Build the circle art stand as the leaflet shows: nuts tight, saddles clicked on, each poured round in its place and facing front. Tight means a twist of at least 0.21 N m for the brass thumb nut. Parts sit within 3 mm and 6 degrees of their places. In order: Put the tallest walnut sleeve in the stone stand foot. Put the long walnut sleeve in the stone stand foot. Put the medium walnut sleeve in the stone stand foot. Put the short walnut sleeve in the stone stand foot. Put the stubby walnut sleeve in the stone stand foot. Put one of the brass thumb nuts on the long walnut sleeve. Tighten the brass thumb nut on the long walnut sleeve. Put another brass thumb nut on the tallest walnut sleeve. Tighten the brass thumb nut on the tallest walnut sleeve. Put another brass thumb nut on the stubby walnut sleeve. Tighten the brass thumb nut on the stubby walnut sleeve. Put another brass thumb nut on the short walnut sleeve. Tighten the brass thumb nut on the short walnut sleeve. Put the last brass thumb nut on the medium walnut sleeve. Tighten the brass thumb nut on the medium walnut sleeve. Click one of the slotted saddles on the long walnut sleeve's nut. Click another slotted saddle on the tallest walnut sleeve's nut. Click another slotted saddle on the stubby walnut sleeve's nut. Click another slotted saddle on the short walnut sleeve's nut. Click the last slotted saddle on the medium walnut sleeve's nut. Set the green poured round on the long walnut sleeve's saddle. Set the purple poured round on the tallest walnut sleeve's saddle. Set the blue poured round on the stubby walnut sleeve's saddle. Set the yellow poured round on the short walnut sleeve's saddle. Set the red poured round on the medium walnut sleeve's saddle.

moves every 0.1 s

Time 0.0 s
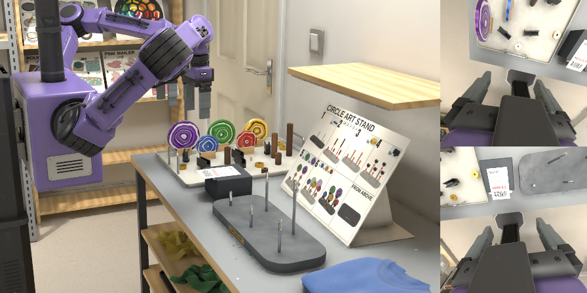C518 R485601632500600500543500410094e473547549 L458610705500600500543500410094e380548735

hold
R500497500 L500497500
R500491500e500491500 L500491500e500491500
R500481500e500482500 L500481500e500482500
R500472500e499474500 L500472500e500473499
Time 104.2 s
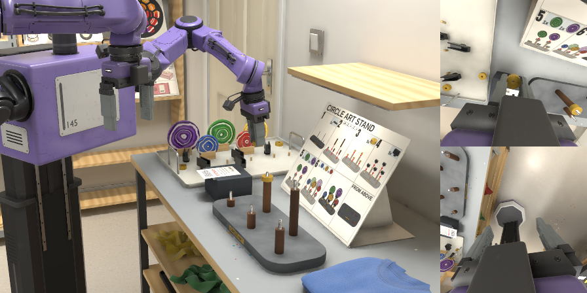C518 R454582537500600500440500420094e375529510 L530630658512599506540500408029e476556724

L511486422499494500500e570584465
Re499500500 L513486421500494500500e568573448
L514486421500494499500e561552437
L516484420501495498500
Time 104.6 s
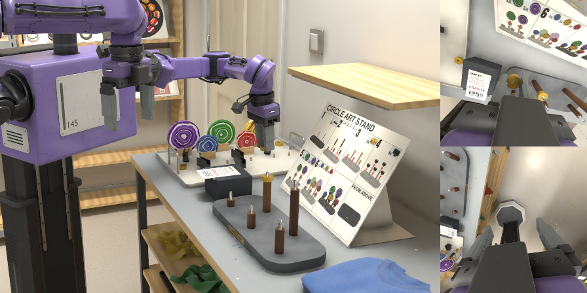C518 R454582538500600500440500420094e375529510 L534626632511599506547500411029e498581711

L516484419501495498500
L516485421500495499500e538501423
L515486422500494499500e529490426
L515486423500494499500e522477426
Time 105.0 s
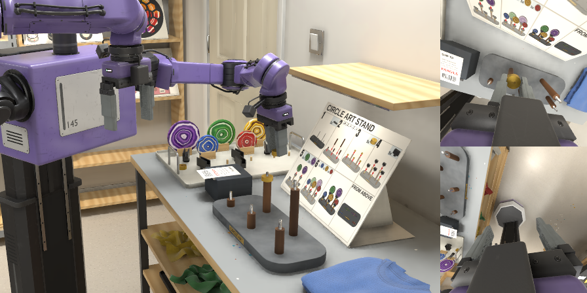C518 R454582537500600500440500420094e375528510 L539621609511599508551501414029e513583684

L515486423499494499500e515473426
L515486424499494499500
L515486428499494499500
L513489440499495500500
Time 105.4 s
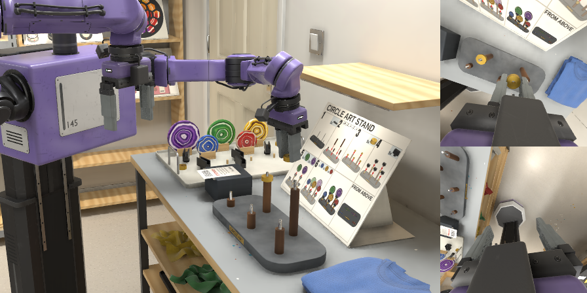C518 R454582537500600500440500420094e375528510 L544616580511599509558501418029e516575658

L510492454
L506497474499498500500
L503499489
hold
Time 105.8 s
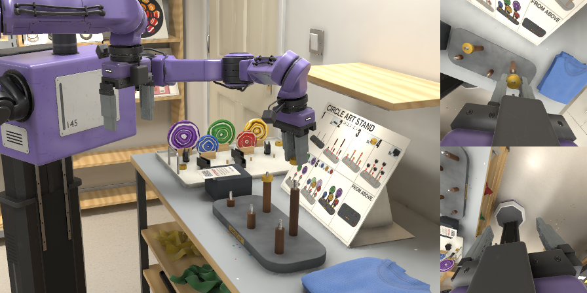C518 R454582537500600500440500420094e375528510 L546614571511599509559501420029e514573645

hold
hold
hold
hold
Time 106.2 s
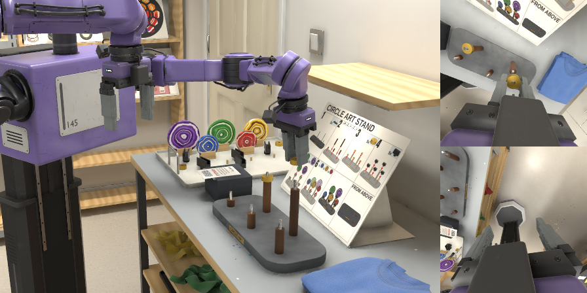C518 R454582537500600500440500420094e375528510 L546614571511599509559500420029e514573645

hold
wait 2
L500512501e501511502
L499524501
L499531502
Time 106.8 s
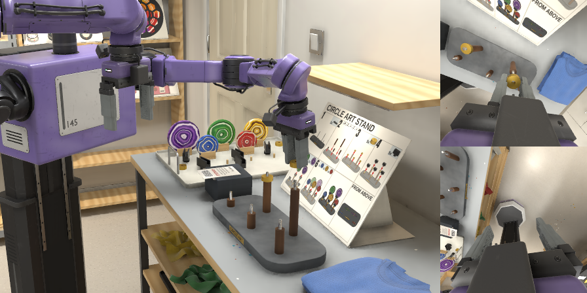C518 R454582537500600500440500420094e375528510 L546616571511599508560500420029e514575646

L500528501
L500521501
L500514501
L499508500
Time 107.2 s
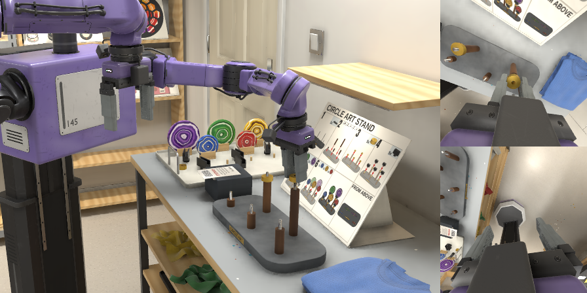C518 R454582537500600500440500420094e375528510 L546626572511599508560500420029e515579646

hold
hold
L500500501
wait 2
L500503501
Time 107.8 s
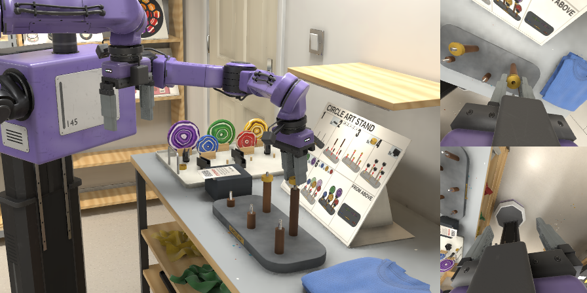C518 R454582537500600500440500420094e375528510 L546627572511599508559500420029e515579647

L500507500
L500510500e499508501
L500510500
L500507500
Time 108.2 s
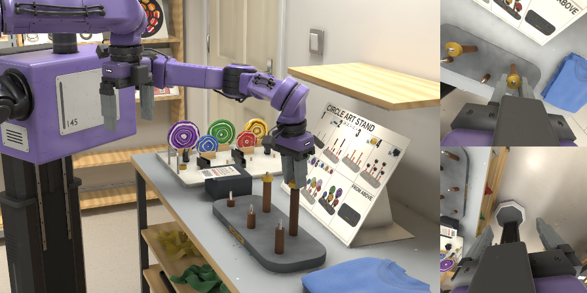C518 R454582537500600500440500420094e375528510 L546629572511599508560500420029e515581647

hold
hold
R500500500 L500502501500500500500
hold
hold
